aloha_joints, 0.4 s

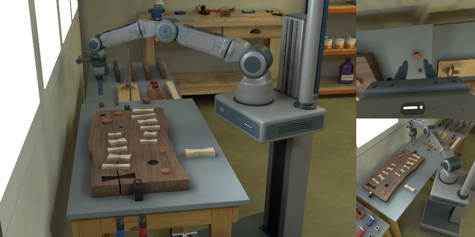R joints 48 70 6 39 -6 72 -28, 550 -518 79, 0 0 -100, -28 -96 0, 41. Torso joints 575. Base. Camera 1082 1447 723, -40 -84 -36, -90 43 0
[0.845, 1.224, 0.099, 0.675, -0.099, 1.251, -0.492, 0.37, 0.575, 0.000, 0.000, 0.000]

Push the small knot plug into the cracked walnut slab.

[0.846, 1.254, 0.097, 0.665, -0.099, 1.230, -0.495, 0.37, 0.575, 0.000, 0.000, 0.000]
